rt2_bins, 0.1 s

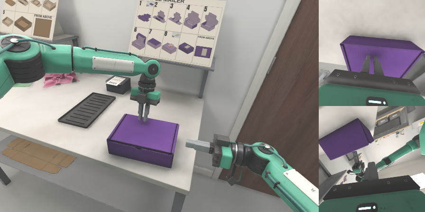R 559 -197 139, -3 100 -7, -98 -1 20, 0. L 666 11 104, -24 0 -97, 0 -100 0, 12. Base. Camera 172 -194 521, 80 23 -55, 31 -95 7

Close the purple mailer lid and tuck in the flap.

0 138 134 131 106 122 133 255 137 143 133 136 117 111 176 128 128 128
